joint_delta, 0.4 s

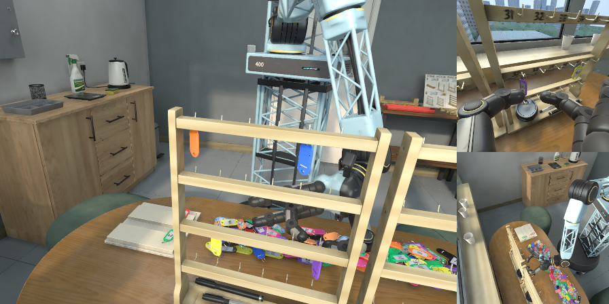R joints -27 70 18 98 44 -73 69, 800 378 905, 94 -12 -32, -12 -99 0, 26, tips 0 -26 158, 30 125 157, 0 23 160, -30 125 157. Torso joints 647. Camera 1211 454 1227, -79 -49 -37, -54 84 4

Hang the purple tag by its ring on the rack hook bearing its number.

R497500502501503496500499t500500500i500500500m500500500r500499500
